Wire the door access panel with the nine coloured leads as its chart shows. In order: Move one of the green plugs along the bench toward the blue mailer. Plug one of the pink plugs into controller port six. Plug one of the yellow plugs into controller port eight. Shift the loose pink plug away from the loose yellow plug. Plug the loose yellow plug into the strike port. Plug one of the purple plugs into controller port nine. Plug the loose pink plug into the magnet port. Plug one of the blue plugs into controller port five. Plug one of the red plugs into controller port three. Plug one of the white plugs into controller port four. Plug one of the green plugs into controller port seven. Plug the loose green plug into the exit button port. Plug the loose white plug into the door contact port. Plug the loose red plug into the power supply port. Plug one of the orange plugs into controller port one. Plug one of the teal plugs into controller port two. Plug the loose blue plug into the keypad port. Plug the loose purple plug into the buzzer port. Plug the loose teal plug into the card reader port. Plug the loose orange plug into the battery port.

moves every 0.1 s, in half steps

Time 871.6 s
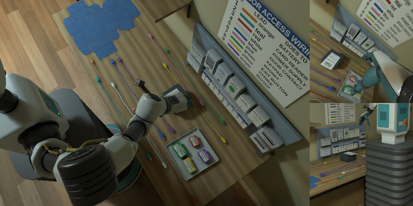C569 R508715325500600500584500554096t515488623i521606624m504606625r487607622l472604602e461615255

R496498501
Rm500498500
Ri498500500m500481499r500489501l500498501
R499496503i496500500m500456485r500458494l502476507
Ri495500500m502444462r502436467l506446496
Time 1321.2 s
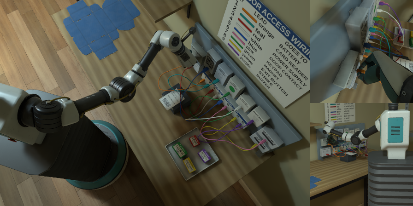C569 R538761409529582550552531420000t513537623i515559626m506545563r490543556l478542550e451735355

R496498501500502500500t504507498i501489496
R496498501t504506499i502490497
Rl500500501
Ri501491497m500500501r500500501
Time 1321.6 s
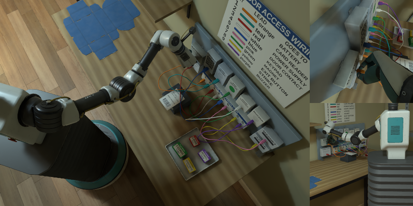C569 R537761409529582549551531420001t514536624i516559626m506545563r490543556l478542551e451735355

Rt502506498
Rm500499502r500499501l501500501
Ri501492498r500499501
Rt502505499i501493498m500500502r500499501l501499501
Rt502504499m500500502r500499502l500499502
Rt501504499i501494498m500500502
R494498500t501504499m500499502r500499502l500500502
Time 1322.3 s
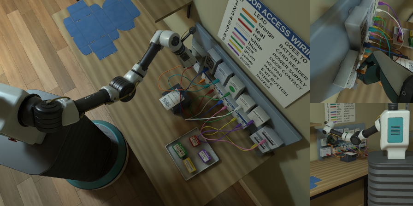C569 R538761409529582550551531420001t514535624i516559626m506544566r490542559l478540553e451735355

R493498498t501503499m500500502r500500502
R490498497i501494499m500500502l501500502
R492496495m500500502
R491496493r500500501
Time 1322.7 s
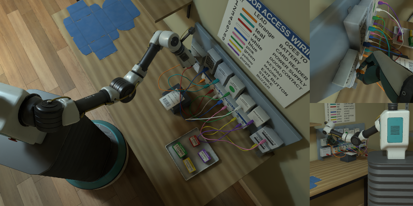C569 R537761409529582550551531420002t515534624i516559626m506544568r490542561l479540555e451737354

R489496494l500499501
R489496494t499504499m500500501
hold
Rr500499501
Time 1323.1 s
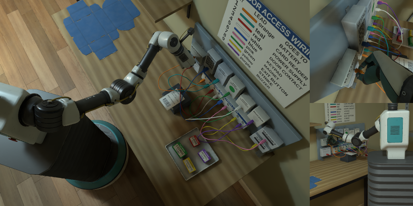C569 R536761408529582550551531420002t516534624i516558626m506544570r490541561l479539556e451738353

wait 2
Rt498513496i502489496
R497496499t499525490i503479492m500500499r500501499l500501499
R501494502503502501500t502535483i506469484m500500497r500501498l501501498
R502494506t502535482i506468483r500500497
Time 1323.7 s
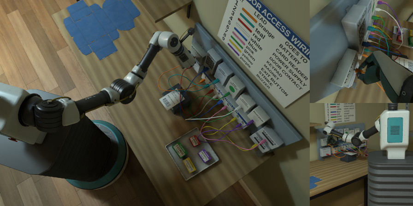C569 R536761409529582550551531420000t514537623i516558626m506544569r490541561l478540555e451737353

R505494507503504503500t502526488i505473488m500500497r499500497l501501498
R506494510503506503500t503526488i505472487m500500497l500500498
R505494513503506503500t505528487i506468484m500500497r500501497l500500498
R506494515503504501500t506530485i506464481m500500497l500500498
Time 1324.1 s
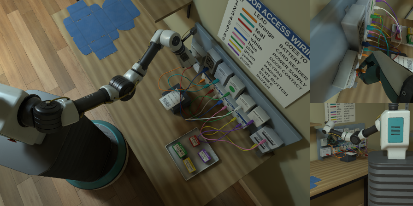C569 R537761409529582550546533418000t510540622i516560627m506544565r490541558l479541553e451734356

R506494515503502501500i507464481m500501498r500501498
Rt508528486r499501499l500501499
hold
hold
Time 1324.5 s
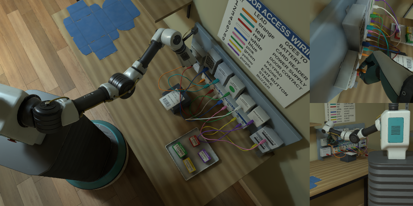C569 R537761409528582549544534417000t508541622i515561627m506545563r490542556l478542551e451732358

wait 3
Rt511527486r500501499
R502496510t511524489i507466484
R498496505503496497500t510522490i506468485
R496496501503494497500t510521491i506469486
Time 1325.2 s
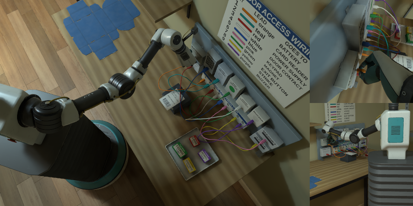C569 R537761409529582550545534418000t510540622i515561627m506545563r490543556l478542551e451733357

R496496500502492499500t509521491i506470487
R496496500t508520492i505471488
R496496500i505472488
Rt507520492i505473489
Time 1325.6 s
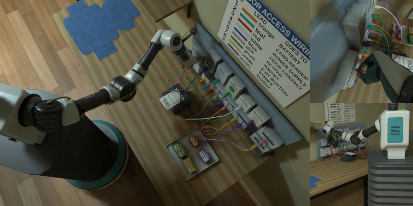C569 R537761409527582551548534419000t511539623i516560627m506545563r490543556l478542551e451735355

hold
hold
R496496500t506517493i504477491
R495496498t505513496i503482494
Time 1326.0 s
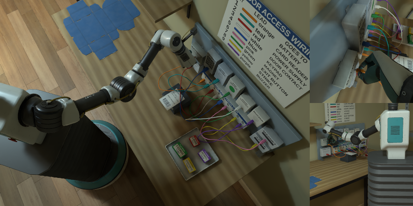C569 R537761409527582551548535419000t512539623i517560627m506545563r490543556l478542551e451735354

Rt505509497i501485495
Rt503507498i498487496
Rt503505499i499491497
Rt503502500i500493498m500500502r500499502l501500501
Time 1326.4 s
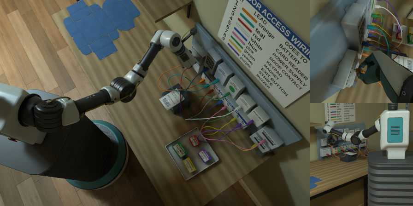C569 R536761409527582551548535419000t513537624i516560627m506545563r490543556l478542551e451735354

Rm500499503r500499503l501499502
Rm500499504r500499503l501499503
Rt502504499r500499502
Rt501503499m500500502r500499502l500499502
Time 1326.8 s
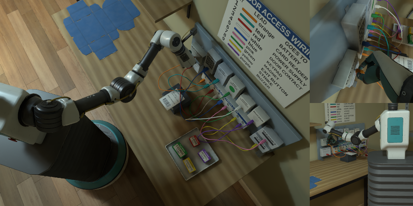C569 R537761409527582551548535419002t514535624i516559627m506544567r490541559l479541554e452736354

Rm500500502r500499502
R497496497t501502499i501495498m500500502r500500502l500499502
R493496494502502499500m500500502r500500502
R491494493502504499500m500500502r500500502l501500502
R488494492500504500500i500496499m500500502
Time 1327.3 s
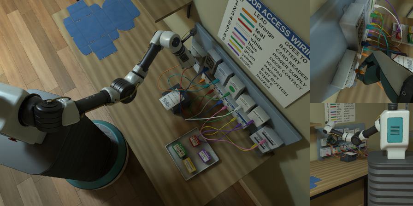C569 R536761408528581551547535419003t515533624i516558626m506544570r490541562l478539556e452737353

R488494492498504501500r500500501
R488496492500504500500m500500501r500500501
R489496494
Rm500500501
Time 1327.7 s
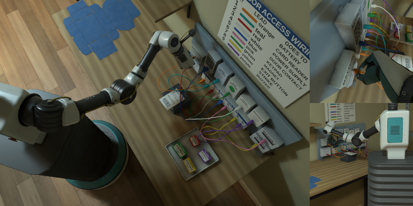C569 R535761407529581551545535418003t515533624i516558626m506544571r490541563l479540557e451738352

Rl500500501
R497494497
hold
hold
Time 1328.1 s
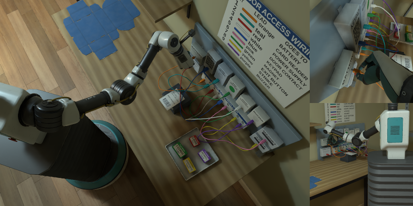C569 R535761407529581551545535418003t515533624i516558626m506544572r490541564l479540558e451738352

R494496496i501496499
R492496495499502498500l500500499
R492496495
R492494495m500500499
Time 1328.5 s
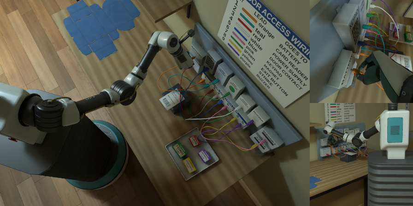C569 R534761407530581550545535417003t515533624i516558626m506544572r490541564l478540557e451739352

hold
R493496494
hold
R494496496
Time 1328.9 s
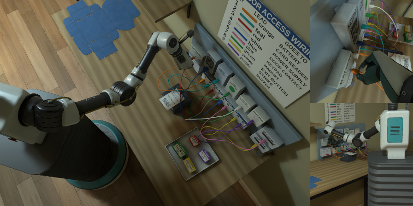C569 R533761406530581550544535417003t515533624i516558626m507544571r490541564l478540557e451739351

R495494498500500500500
R495496498
hold
hold
hold
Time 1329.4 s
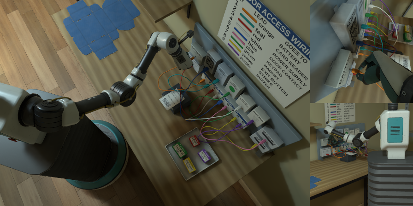C569 R533761406530581550544535417003t515533624i516558626m507544571r490541564l478540557e451740351

R497492497t499506499i500495499r500500499
R497490497m500500499r500500498l501500499
R499492498t500507499i501494499m500500498
R502494499t500506498i501494498r500500498l501500498
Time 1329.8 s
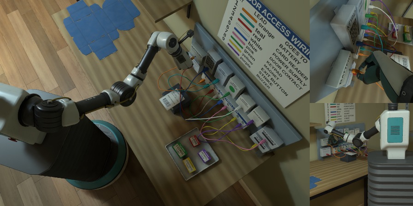C569 R533761406530581550544535417002t514534625i516558627m507544570r490541562l479540556e451739351

hold
hold
R497496499
hold
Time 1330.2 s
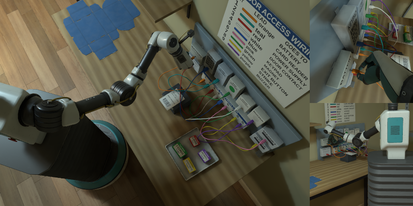C569 R534761406530581550544534417002t513534624i516558626m507544569r490541561l479540555e451739351

hold
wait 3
R499496498
R502496499
hold
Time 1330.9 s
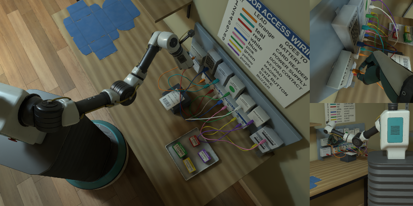C569 R534761406530581550544535417002t513534624i516558626m507544569r490541561l479540555e451739351

R500496500
hold
hold
hold
R496496501500504500500t503513496i502490497m500500499
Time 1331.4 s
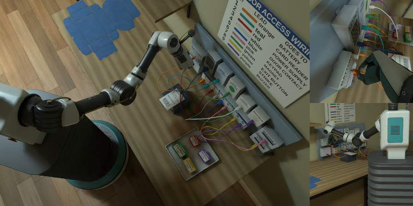C569 R534761406530582550544534417002t512535624i516558626m507544569r490541561l479540555e451738352

R496496501500508500500t504523491i503482493m500500498r500501499l500501499
R495496504502510499500t505531486i505473488m500500497r500501498
R495496504502510499500m500500497r500501497l500501498
R498496505501508502500t505526489i505475489m500500497l500501498
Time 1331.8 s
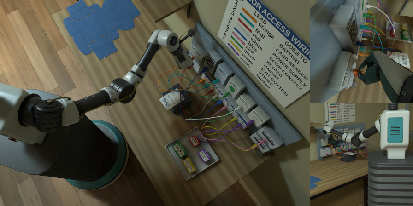C569 R534761407533581548538535415000t511538623i516559626m507544566r490542559l479541553e450737354

R502496506501506502500t506527487i505471487m500500497r500501497l500501498
R503496507503506503500l500501498
R504494509m500501498
R504494511503504503500t507526488i505470486
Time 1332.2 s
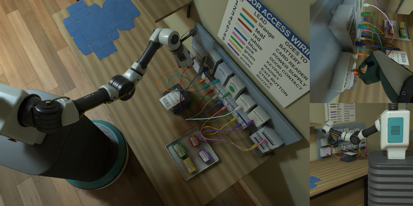C569 R535761407533582547534536413000t511540622i516560627m507545563r490542556l478542551e450734356

R505494513503504503500
hold
hold
hold
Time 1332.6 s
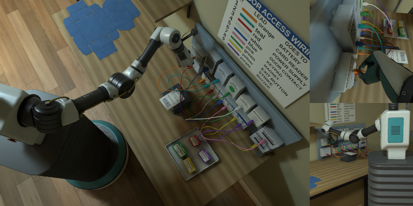C569 R535760408533582547532537413000t510540622i515560627m507545563r490542556l478542551e451732358

hold
hold
R504498509504500500500t509526488i506468485r499501499
R506498510508500503500i506467484
R507498512508500503500t509527487
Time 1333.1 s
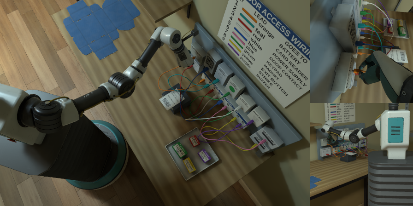C569 R535760408532582548531539413000t510540622i516561627m507545563r490543556l478542551e451731358

R508498514
hold
R505498513504498499500t511525488i506466483
hold
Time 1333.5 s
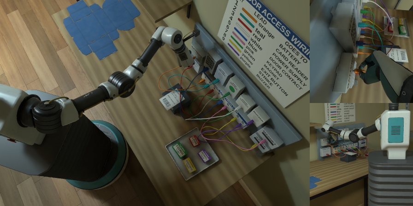C569 R536760408531581549530541414000t508542621i516561627m507545563r490543556l478542551e451730358

hold
hold
R500498506502492499500t513523489i506467485
R498498501502484499500t513521490i506469486
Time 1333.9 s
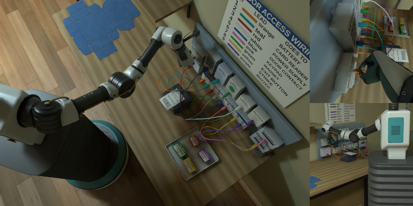C569 R536760408530581550531541414000t508541621i515561627m507545563r490543556l478542551e452731358

R497500497502482499500t512520491i505470487
R496500495502486499500t511520491i505471488
R497498497502492499500t510520492i504473489
hold
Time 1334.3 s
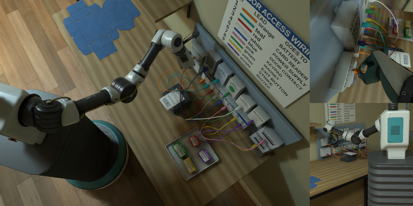C569 R535761407526581553539542418000t511539622i517560627m507545563r490543556l478542551e453735353

hold
Ri502474489
R498496501
Rt508520491i502475489
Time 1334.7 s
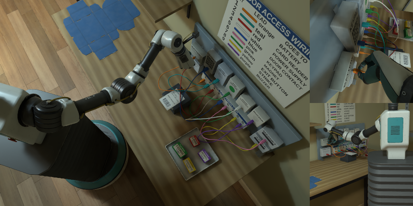C569 R535761407526581553539542418000t512539623i518560627m507545563r490543556l478542551e453735353

hold
Rt508515494i502481493
R497496497t508512497i502487496
R496498495t507508498i501490497
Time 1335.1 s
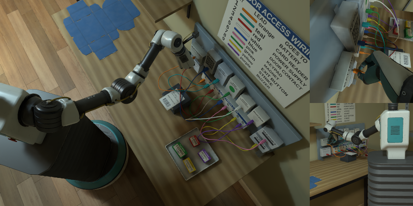C569 R535761407526580554539542418000t512537623i516559627m507545563r490543556l478542551e453735353

Rt506506499i501491498
Rt504503499i501493498m500500501r500499501l501499501
Rm500499503r500499502l501499502
Rt503503499i501494498m500499504r500499503l501499503
